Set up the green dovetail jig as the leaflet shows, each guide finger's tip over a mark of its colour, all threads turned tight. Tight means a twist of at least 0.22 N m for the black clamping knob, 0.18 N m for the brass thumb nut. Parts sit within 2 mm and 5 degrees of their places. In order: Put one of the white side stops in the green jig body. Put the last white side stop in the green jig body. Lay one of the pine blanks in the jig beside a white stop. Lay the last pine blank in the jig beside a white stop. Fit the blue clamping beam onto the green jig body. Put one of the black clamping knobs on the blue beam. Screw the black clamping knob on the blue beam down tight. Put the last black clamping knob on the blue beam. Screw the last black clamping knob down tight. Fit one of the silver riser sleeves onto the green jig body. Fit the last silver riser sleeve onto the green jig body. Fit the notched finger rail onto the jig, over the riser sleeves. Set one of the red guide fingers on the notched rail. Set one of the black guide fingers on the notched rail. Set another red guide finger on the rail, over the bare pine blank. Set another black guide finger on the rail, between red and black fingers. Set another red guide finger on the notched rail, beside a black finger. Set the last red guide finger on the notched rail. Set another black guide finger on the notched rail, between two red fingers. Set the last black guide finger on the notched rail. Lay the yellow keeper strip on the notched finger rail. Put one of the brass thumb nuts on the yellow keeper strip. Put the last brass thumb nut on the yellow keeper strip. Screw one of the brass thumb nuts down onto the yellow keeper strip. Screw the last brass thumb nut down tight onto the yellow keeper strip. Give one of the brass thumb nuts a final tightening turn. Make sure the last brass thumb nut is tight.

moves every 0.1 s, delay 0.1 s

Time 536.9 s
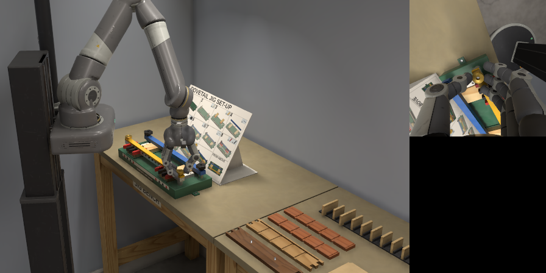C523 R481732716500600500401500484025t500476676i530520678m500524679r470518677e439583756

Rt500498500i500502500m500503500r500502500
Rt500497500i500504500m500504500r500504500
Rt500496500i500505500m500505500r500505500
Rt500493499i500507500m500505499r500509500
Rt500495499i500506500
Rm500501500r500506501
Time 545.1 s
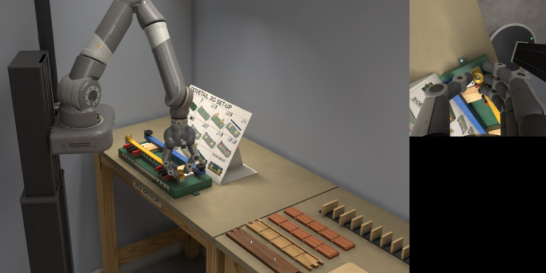C523 R481732716500600500401500484023t500476676i530518677m500523679r470517677e439584758

Rt500501500i500501500m500498500r500501500
Rt500499500m500501500
Rt500498500i500502500m500502500r500502500
R500500500t500497500i500503500m500504500r500503500
Rt500496500i500505500m500505500r500505500
Rt500493499i500508500m500506499r500509500
Rt500495500i500507501r500509501
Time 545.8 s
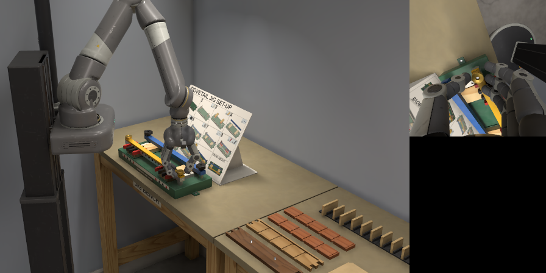C523 R481732716500600500401500484032t500472676i530523677m500527679r470522677e439584758

Rt500497500i500505501m500502499
hold
R500500500500497500500
R500498500500478500500i500501500r500501500
R500495500500457500500
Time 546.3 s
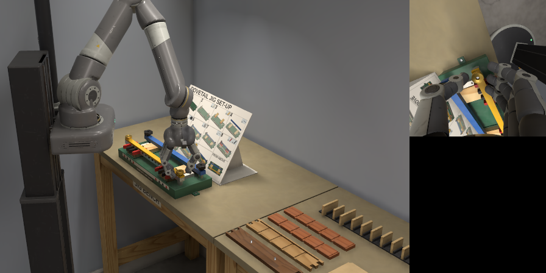C523 R481732716500600500403500477039t500468676i530529678m500530678r470529678e439584758

R500496499500448500500
R500499499500447500500
R500500500500447500500
R500500500500447500500
R499500500500448500500
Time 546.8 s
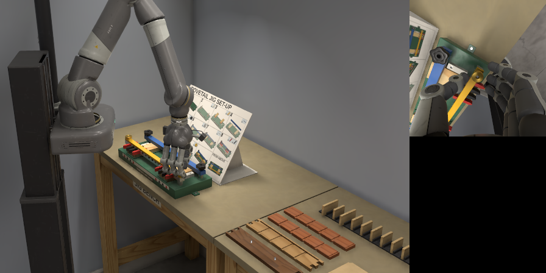C523 R481731716500600500467500406039t500468676i530530678m500530678r470530678e439576743

R500500500500448500500
R500500500500448500500
R500500500500447500500
R500500500500447500500
R500499500500448501500
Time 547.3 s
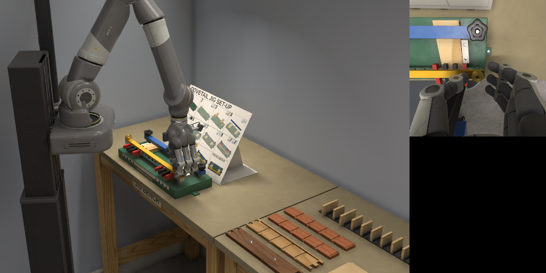C523 R481731716501600500564499423039t500468676i530530678m500530678r470530678e440573731

R499499500500448501500
R500500500500448500500
R500503500500448500500
R500505500500452500500
R500504500501470500500
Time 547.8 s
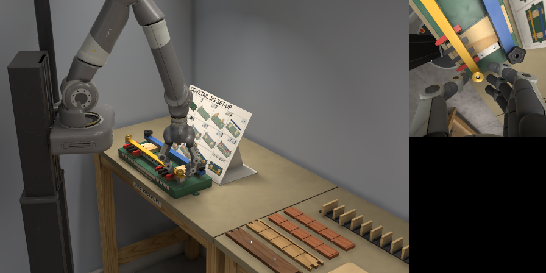C523 R481732716500600499599500513039t500468676i530530678m500530678r470530678e441572722

hold
hold
hold
Rt500504500i500496500m500496500r500496500
Rt500505500i500495500m500495500r500495500
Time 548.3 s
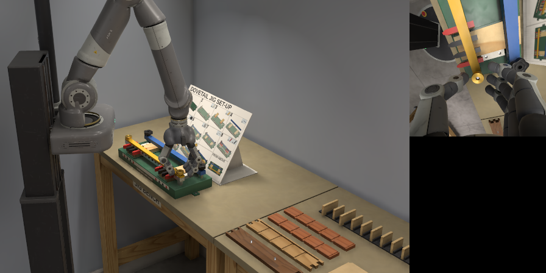C523 R481732716500600500595500530039t500468676i530530678m500530678r470530678e443572718

Rt500505500i500495500m500495500r500495500
Rt500505500i500495500m500495500r500495500
Rt500505500i500495500m500495500r500495500
Rt500503499i500498500m500499500r500499500
Rt500511496i500495498m500494498r500495498
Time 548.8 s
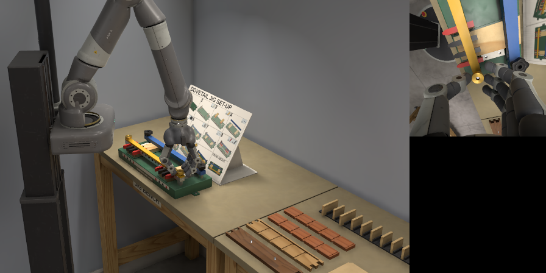C523 R481732716500600500595500530026t500475676i530522678m500524678r470522678e443572718

Rt500519492i500492497m500490496r500492497
R500500500499503500500i500492497
R501499500500522500500t500516494m500488497r500495499
R502499500500543500500t500513496i500498500
R502499500500552500500t500512496r500499500
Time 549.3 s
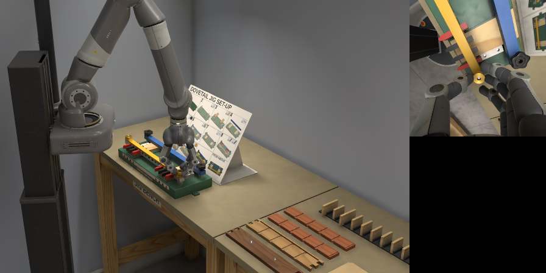C523 R481732716500600500600500507022t500479674i530514675m500525678r470514675e443572720

R503499500500554500500t500510497i500501501m500488497r500501501e498503522
R502500499500554500500t500508497i500502501m500491497r500502501
R502500499499554500500t500506498i500503501m500493498r500503501
R501500499499554500500t500504499i500504501m500494498r500504501
R502500499500553500500t500504499
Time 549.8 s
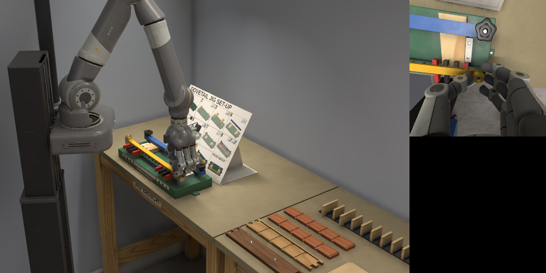C523 R481732716499600500558500418023t500478675i530516676m500524678r470516676e442574731

R501500499500554499500t500504499r500503501
R501500499499554499500
R501500499499554500500r500501500
R501500499500553500500t500506498
R501500498500553500500m500494499r500499500
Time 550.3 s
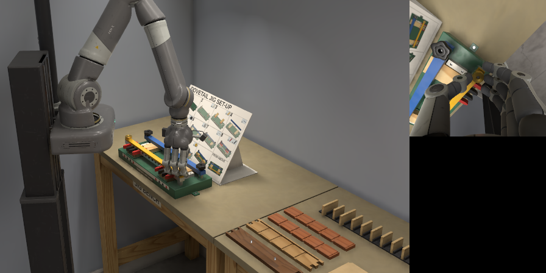C523 R481732716500600500459500409023t500476676i530518677m500523678r470519677e441577742

R500500498499554500500t500507498
R500500499499554500500i500499500
R500500499500549500500m500494498
R500500498500530500500t500506498i500500501
R499500499500510500500t500505498m500495498
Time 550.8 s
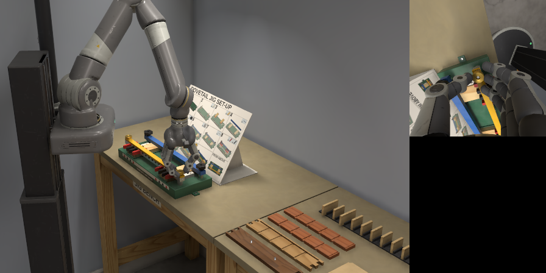C523 R481732716500600500402500480023t500477676i530517677m500523679r470518677e439583757

R499500499t500504498i500501500r500501500
Rt500504499i500501500m500495499
Rt500503499m500496499
Rt500501500m500499500
Rt500499500m500501500
Rt500498500i500502500m500502500r500502500
Rt500497500i500504500m500504500r500503500
Rt500496500i500505500m500505500r500505500
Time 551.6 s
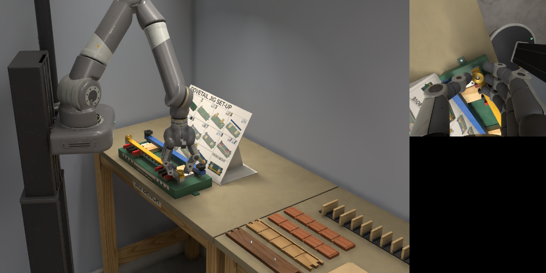C523 R481732716500600500401500484028t500474676i530519677m500525679r470520677e439584758

Rt500494500i500508501r500507501
Rt500496500r500506501
Rr500505501
Ri500503500
R500499500
R500493500i500501500
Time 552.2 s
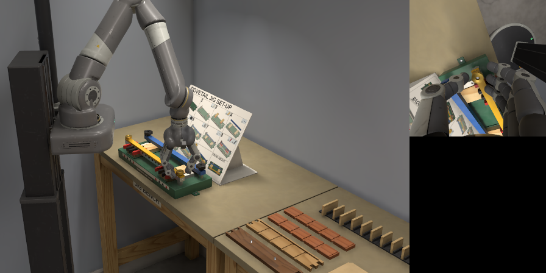C523 R481732716500600500401500484037t500469676i530528678m500529679r470528678e439584758

R500487500
R499484500
R499484500
R500490500
hold
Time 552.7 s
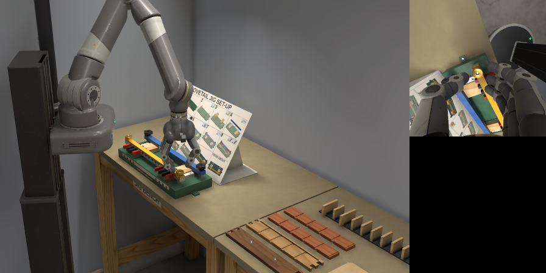C523 R481725716500600501401500484037t500469676i530529678m500529679r470529678e433580757

hold
hold
hold
Rt500497501i500505501m500503500r500505501
Rt500483505i500520504m500517504r500522503
Rt500460505i500557500m500539504r500554501
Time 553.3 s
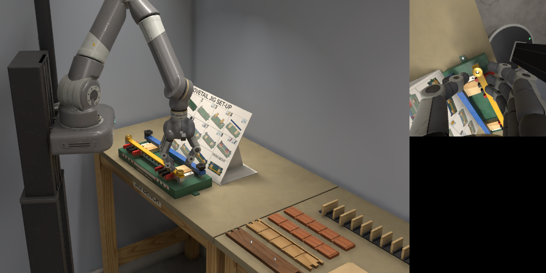C523 R481725716500600500401500484038t500468676i530530678m500530679r470530679e432580757

Rt500446500i500573489m500550500r500579484
Rt500455495i500564480m500543495r500569476
Ri500540478
Rt500487495i500521485r500517488
Rr500507495
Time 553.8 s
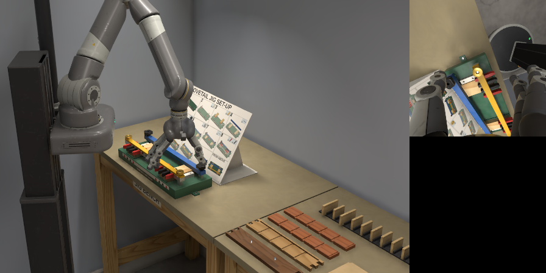C523 R481725716500600500401500484152t500413678i530614665m500588679r470618662e432580757

Rt500497499i500505496
R500500500500499500500t500507500m500492500
R500500500500497500500t500512500m500488500
R500500500500495500500m500489500
R500500500500494500500t500509499m500490499
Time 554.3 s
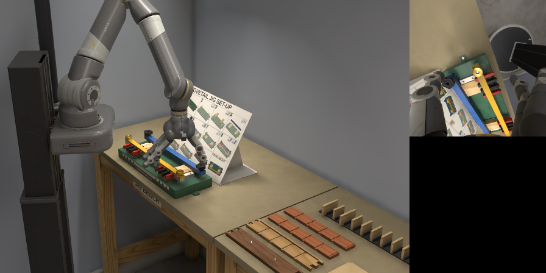C523 R481725716500600500402500482144t500415677i530625657m500582679r470624658e433580757

R500500500500494500500t500507499m500489499
R500500500500495500500t500507500m500489500
R500500500500495500500t500507500m500488500
R500500500500494500500t500507500m500487500
R500500500500494500500t500508499m500488500
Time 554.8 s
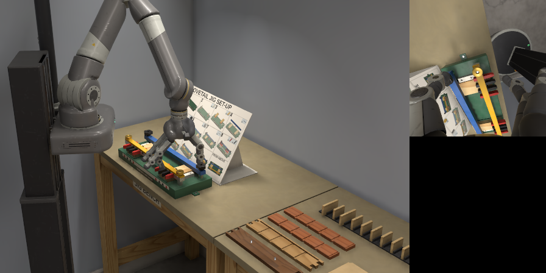C523 R481725716500600500404500471115t500426676i530625657m500565678r470624658e433579755

R500500500500495500500t500508499m500488500
R500500500500495500500t500508499m500488500
R500501500500494500500t500509500m500488500
R500501499500494500500t500510500m500488500
R500500499500495500500t500510500m500488500
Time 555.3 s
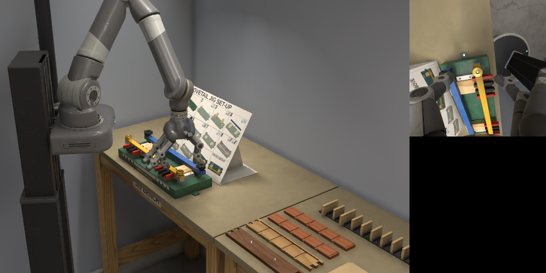C523 R481725716500600500408500460085t500438676i530625657m500546678r470624658e433578753

R500500500500495500500t500510500m500488500
R500500500500494500500t500511500m500495500
R500500500500494500500t500512500m500495500
R500500500500495500500t500512500
R500500500500495500500t500512500
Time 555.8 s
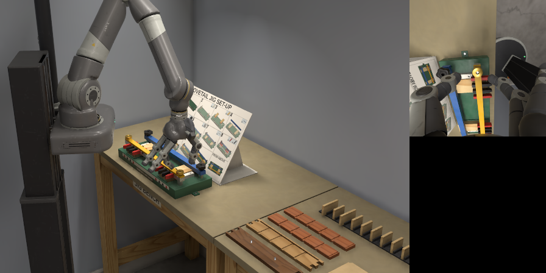C523 R481725716500600500413500450057t500453676i530625657m500533678r470624658e433577751

R500500500500494500500t500512500
R500500500500494500500t500505499i500498501m500490498r500499500
R500500500500495500500t500502500i500499500m500499500r500501499
R500500500500495500500t500505499i500499500m500494498r500501499
R500500500500495500500t500503500i500502499m500505501
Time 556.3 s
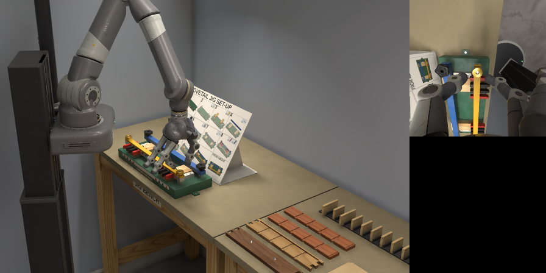C523 R481725716500600500419500442037t500465675i530623658m500525677r470621661e433577750

R500500500500495500500m500504501r500504496
R500500500500494500500
R500500500500494500500r500505496
R500500500500494500500r500503497
R500501500500495500500r500503497
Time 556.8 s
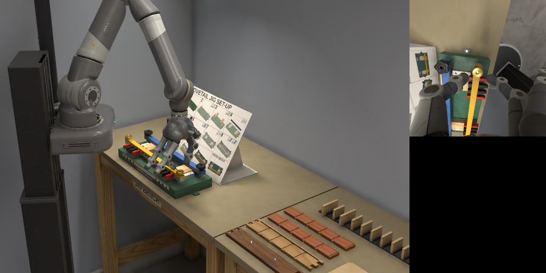C523 R481725716500600500426500433038t500468675i530625657m500529678r470622659e433576748

R500501500500495500500r500501499
R500500499500494500500
R500500499500494500500
R500500500500495500500
R500500501500495500500
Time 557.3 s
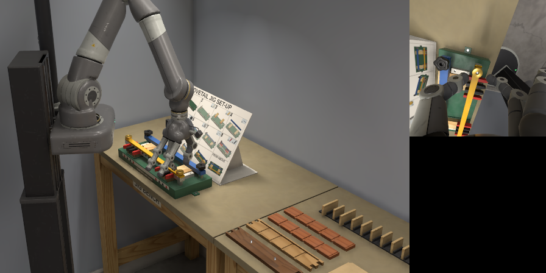C523 R481725716500600500434500425038t500468675i530624657m500530678r470625657e434575746

R500500500500494500500
R500500500500494500500
R500500500500495500500
R500500500500495500500
R500500500500494500500
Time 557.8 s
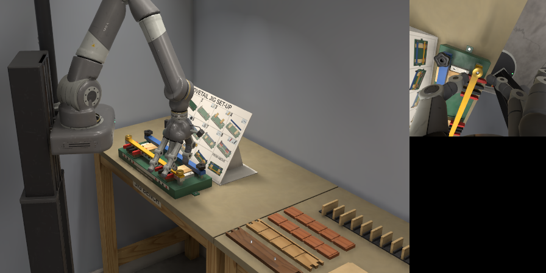C523 R481726716500600500442500419038t500468675i530624657m500530678r470625657e434575745

R500500499500495500500
R500500499500495500500
R500500500500494500500
R500500500500494500500
R500501500500495500500
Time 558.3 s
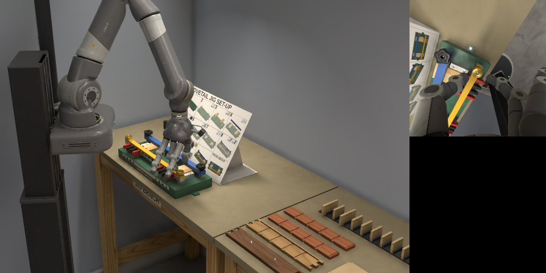C523 R481726716500600500451500413038t500468675i530624657m500530678r470625657e434574744

R500501500500495500500
R500500500500495500500
R500501500500494500500
R499502500500494500500
R500504500500495500500
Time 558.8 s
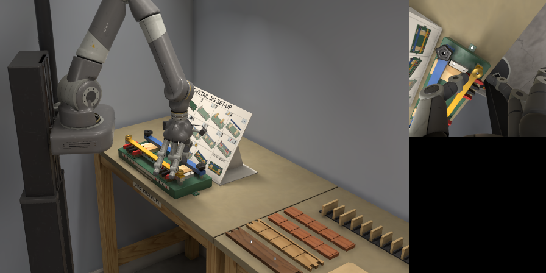C523 R481726716500600500461500408038t500468675i530624657m500530678r470625657e435574742

R500507500500496500500
R500507500
R500504500
hold
hold
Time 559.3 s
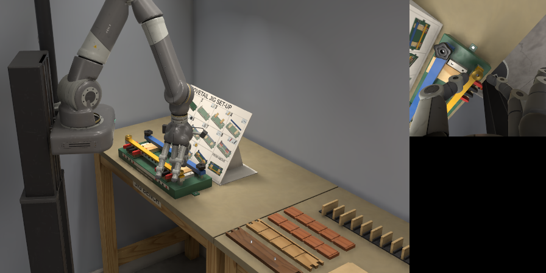C523 R481729716500600500467500406038t500468675i530624657m500530678r470625657e437575742

R499504500
R499509500500499500500
R500509500
R500507500
R500506500
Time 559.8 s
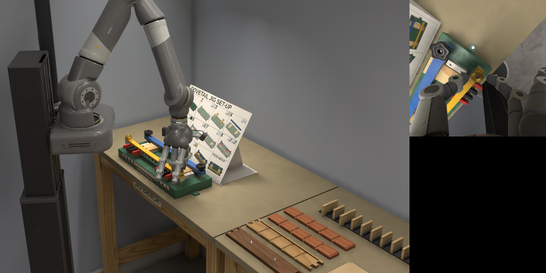C523 R481732716500600500467499405038t500468675i530624657m500530678r470625657e440576742

R500505500
hold
hold
hold
Rt500504500m500495500
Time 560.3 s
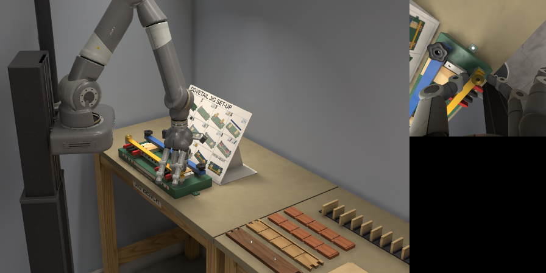C523 R481734716500600500467500405038t500468675i530624657m500530678r470625657e442578742

hold
Rm500495500
Rt500504501m500495500
Rm500495500
Rt500504500m500495500
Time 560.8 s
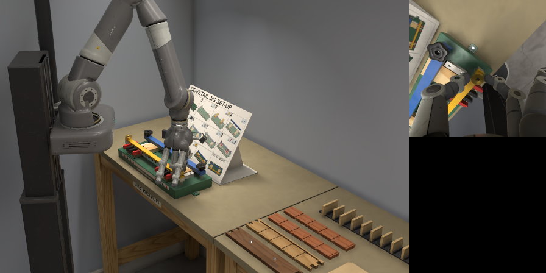C523 R481734716500600500467500405028t500472676i530624657m500524678r470625657e442578742

Rt500505500m500500499
Rt500505498m500492497r500499501
Rt500514495i500497503m500478491r500494505
Rt500522490i500493506m500465483r500493506
R500500500501505500500t500524489i500490508m500462481r500492506
R500500500501513500500t500524489r500492506
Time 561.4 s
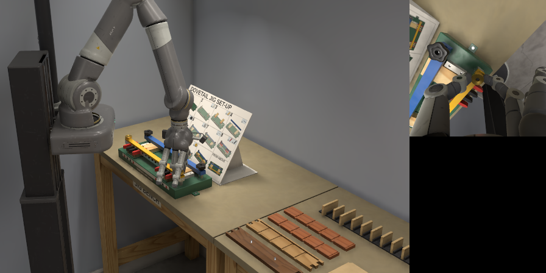C523 R481734716500600500466500406021t500476675i530620661m500521677r470619662e442578742

R500499500500519500500t500524490i500492506r500492506
R500499500500521500500i500492505r500492505
R500499500500521500500i500492505r500492505
R500499500500521500500i500493504r500492505
R500499500500520499500i500492504r500492505
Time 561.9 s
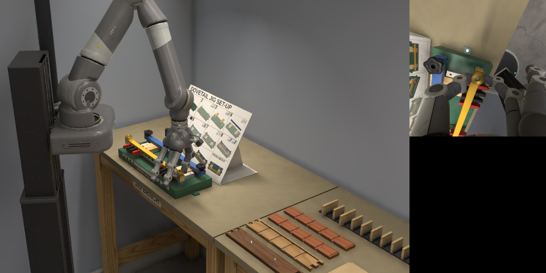C523 R481734716500600500435500424021t500476675i530607670m500520677r470607670e442579746

R500499500500520499500i500493504r500492505
R500499500500521500500i500493503r500494503
R500499500500521500500i500495503
R500499500500521500500
R500500500500521500500i500497501r500498501
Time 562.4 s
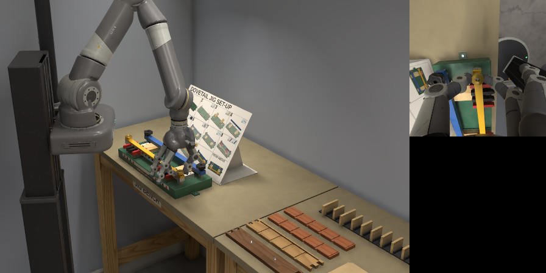C523 R481734716500600500411500455021t500476675i530597676m500521677r470597675e441582751

R500500500500521500500i500499500r500497501
R500499500500521500500
R500499499500521500500i500499500
R500500498500521500500
R500500498500516500500
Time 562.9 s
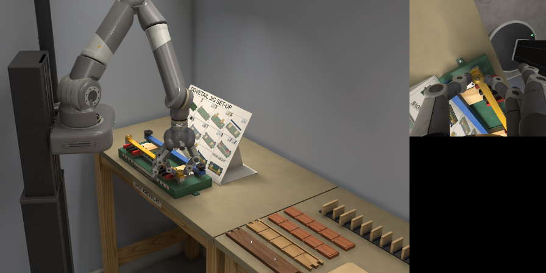C523 R481734717500600500400500493021t500477675i530594676m500520677r470594677e440585758

R500499497500508499500
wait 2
R500500498t500518493m500471487
Rt500506498m500490497
Rt500499500m500501500
Rt500498500m500502500
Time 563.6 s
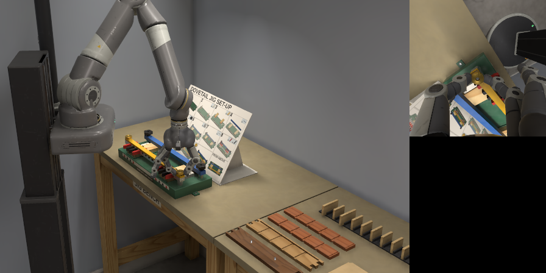C523 R481734716500600500400500504022t500476675i530594676m500521677r470594677e440586760

Rt500497500m500503500
Rt500496500m500503500
Rt500493500i500514493m500507500r500515492
Rt500495500i500517491m500505500r500517491
Rt500497500i500521488r500517490
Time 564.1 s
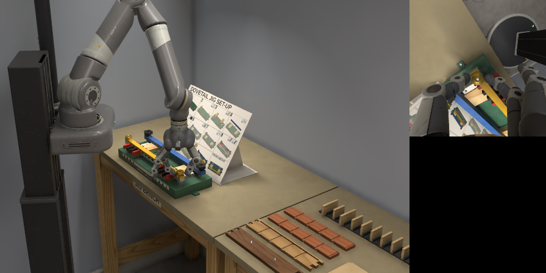C523 R481734716500600500400500504032t500471676i530597675m500526678r470597675e440586759

Ri500518488m500501500r500516489
R500499500500497500500i500512490m500501500r500513490
R500494500500482500500i500506494r500509492
R499490500500467500500i500505496r500505496
R499493500500460500500i500503497
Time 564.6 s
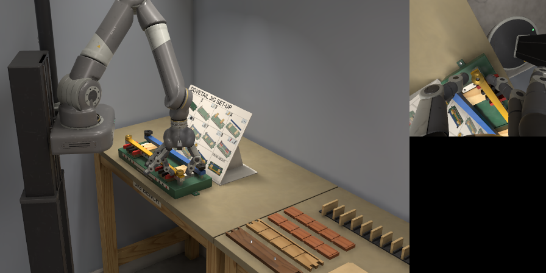C523 R481733716500600500400500492039t500468676i530619662m500530678r470622659e440584758

R500497500500459500500i500503497r500501499
R501499500500459501500i500505496
R500500500500459500500i500505496r500501499
R500502500500460500500r500505496
R500504500500463500500i500503497r500505496
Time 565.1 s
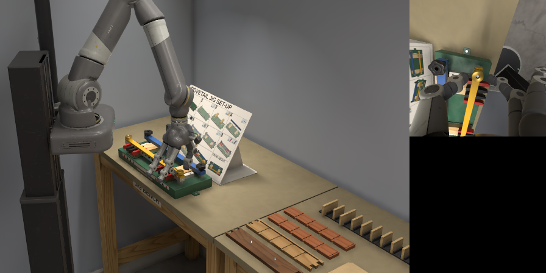C523 R481731716500600500436500423039t500468676i530621660m500530678r470621660e439577745

R500505500500477500500i500502498r500502498
R500505500
R499504500500499500500
R500503500
R500502500
